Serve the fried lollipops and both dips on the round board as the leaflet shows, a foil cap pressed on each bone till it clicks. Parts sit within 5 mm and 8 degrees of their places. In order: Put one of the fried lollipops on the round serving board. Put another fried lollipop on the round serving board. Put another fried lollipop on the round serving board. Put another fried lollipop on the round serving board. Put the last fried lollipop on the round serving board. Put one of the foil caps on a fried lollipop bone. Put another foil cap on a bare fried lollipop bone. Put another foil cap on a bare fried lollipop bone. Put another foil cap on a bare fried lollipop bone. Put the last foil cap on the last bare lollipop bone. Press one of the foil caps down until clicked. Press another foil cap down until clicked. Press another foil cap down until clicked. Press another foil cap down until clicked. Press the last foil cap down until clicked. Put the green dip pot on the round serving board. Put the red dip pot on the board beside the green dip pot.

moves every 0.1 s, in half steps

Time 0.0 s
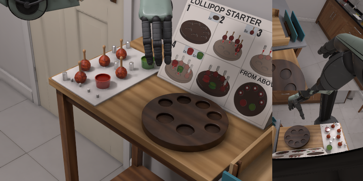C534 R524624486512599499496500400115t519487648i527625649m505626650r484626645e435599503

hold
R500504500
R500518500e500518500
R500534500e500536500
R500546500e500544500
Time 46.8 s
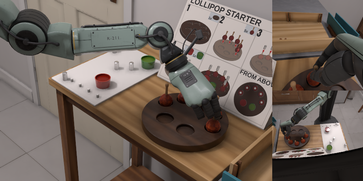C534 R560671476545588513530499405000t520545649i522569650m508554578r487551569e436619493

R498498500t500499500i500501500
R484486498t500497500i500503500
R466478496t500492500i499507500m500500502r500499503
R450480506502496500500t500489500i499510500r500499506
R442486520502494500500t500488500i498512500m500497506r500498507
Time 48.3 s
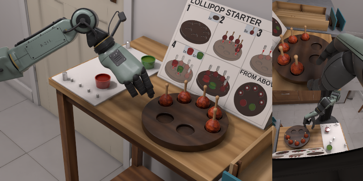C534 R510669504540589523552499414027t519524649i520588650m508552589r487549579e391653497

R428508568500486502500
R436510574502486502500
R447510582502486502500
R455510588500486502500
R461508592500486502500
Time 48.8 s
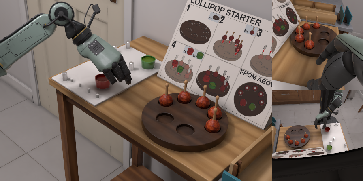C534 R494671526536589528562499422027t519524649i520588650m508552590r487549579e378656499

R463508592500486502500
R465508592502486502500
R465508588502486500500
R470508580500488500500
R476506562500490502500
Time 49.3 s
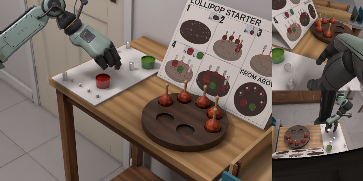C534 R484673550533589531571499430027t519524649i520588650m508552590r487549579e376656504

R486504540502492502500
R494500518
hold
R500500500
hold
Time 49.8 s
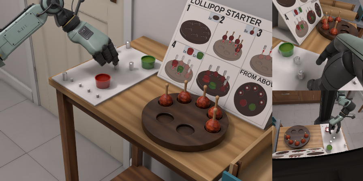C534 R482674556531589533574500432027t519524649i520588650m508552590r487549579e376656505

R502504504t501505500i500496500
R510512510t500507500i500494500
R516518516i500494500
R518522520t500506500i501494500
R518524522t500506500i501494500
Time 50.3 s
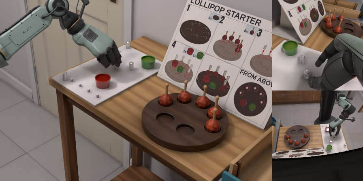C534 R486678560530589533574500432016t519532649i520581650m508552590r487549579e378655507

R516522518t500506500i501494500
R512516514t500506500i500494500
R508512510t500506500i500494500
R506506506t500506500i500494500
R504504504t500506500i501494500
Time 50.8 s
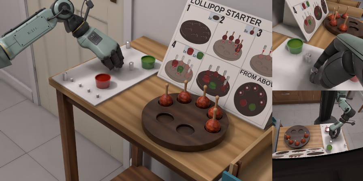C534 R489682563531589533574500432003t519540650i521573651m508552590r487549579e381654510

R504504502t500502499i500498499
R502504502t500506498i501494498m500500498r500500499
Rm500499496r500500496
Rt501507498i501494498
Rm500500496r500500496
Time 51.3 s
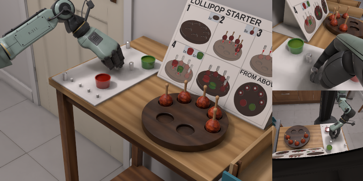C534 R489682563531589533574500432001t519541649i521572650m508551586r487549576e381654510

Rm500500496r500500497
hold
R504496498i501494499m500500497r500501497
R508478490500502500500
R518464476500506500500
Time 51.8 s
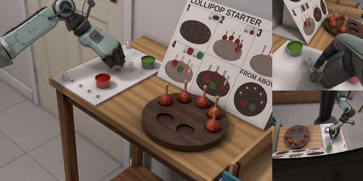C534 R490679562531589533573500431001t520542649i521572651m508552581r487550572e382654510

R534462454500510500500m500501498r500501499
R546466434500514500500
R552466426500516500500
R554466426500516500500
R554466426498516500500
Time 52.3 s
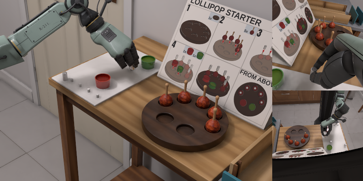C534 R504669543535589529563501422002t520542649i521572651m508553580r487550571e390651509

R554464424498516500500
R554464424500518500500
R554466426500518498500
R554466426498516498500
R554466426498516500500
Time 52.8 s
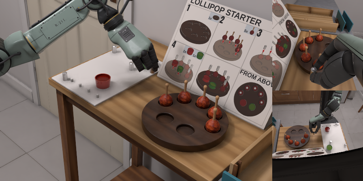C534 R518661523539589523551500414002t520542649i521572651m508553580r487550571e402646507

R552468426500516500500
R546480434500516500500
R536502450498512498500
R522514470498508498500
R508510488
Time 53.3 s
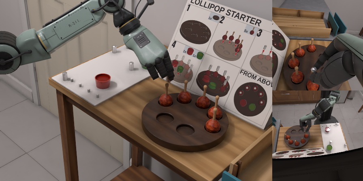C534 R529658507541589518540500408002t520542649i521572651m508553580r487550571e412641503

hold
hold
R496504500
R494510500
R494516500500502500500
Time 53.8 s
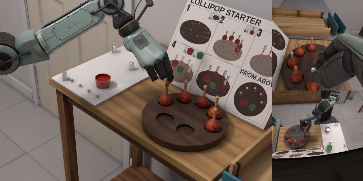C534 R528660507542589518539500408002t520542649i521572651m508553580r487550571e411641503

R496518500
R498520500
R500520500
R500516500
R500510500
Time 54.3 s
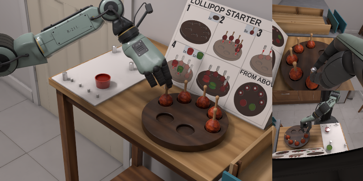C534 R528665507542589518539500408002t520542649i521572651m508553580r487550571e410643503

R500506500
hold
hold
R500498500
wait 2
R500500500t500503499i500497499
R500502500t499500500i500499500
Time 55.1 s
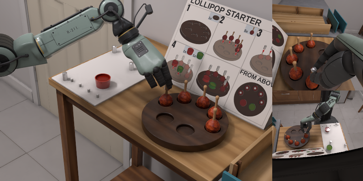C534 R528665507542589518539500408002t520542649i521572651m508553580r487550571e409643503

Rt500499500i500501500
R500502500
Rt501499500i500501500
R496496500t501499500i500502500
R484484494t500495500i499505500m500500501
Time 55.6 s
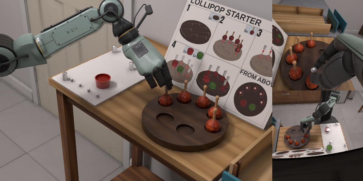C534 R528665506542589518539500408005t520539649i521574651m508553580r487550571e409643503

R470470492500498500500t500492500i499507500m500500503r500499504
R458466514500494500500t500490500i499509500r500499506
R452472546500490500500t500489500i499510499m500500503r500499506
R452498572500486500500t500491500i499508499m500500503r500499505
R451522584500484500500t500495500
